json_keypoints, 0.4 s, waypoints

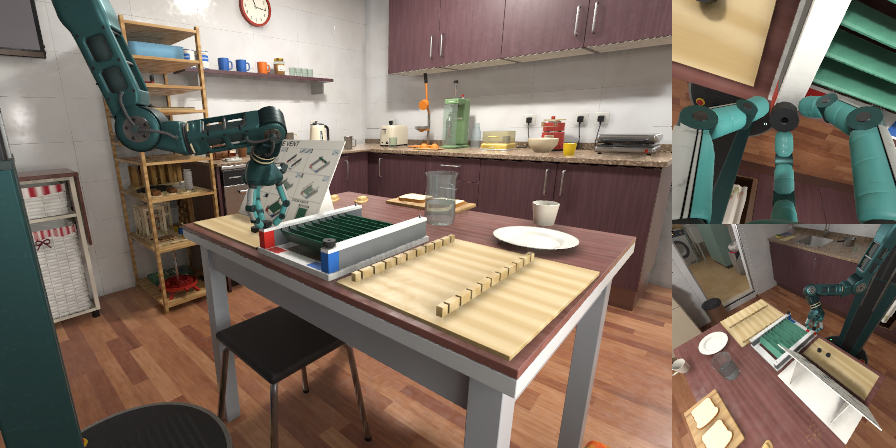R 393 -111 87, 0 0 -100, -11 -99 0, 32, tips 0 -25 152, 21 12 152, -21 12 152. Base. Camera -55 -935 322, 61 75 -26, 77 -64 -2
{"arm": {"points": [392.7, -111.3, 206.6, 396.0, -85.1, 86.6, 390.3, -137.0, 86.5], "thumb": [0.0, -24.8, 152.3], "index": [21.1, 12.2, 152.2], "middle": [-20.9, 12.0, 152.5]}, "base": [0.0, 0.0, 0.000]}

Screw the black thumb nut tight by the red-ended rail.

{"arm": {"points": [392.4, -111.8, 206.7, 395.1, -90.3, 86.7, 390.2, -132.5, 86.6], "thumb": [0.0, -19.8, 152.3], "index": [17.1, 10.2, 152.2], "middle": [-16.9, 9.0, 152.5]}, "base": [-0.2, 0.0, -0.001]}
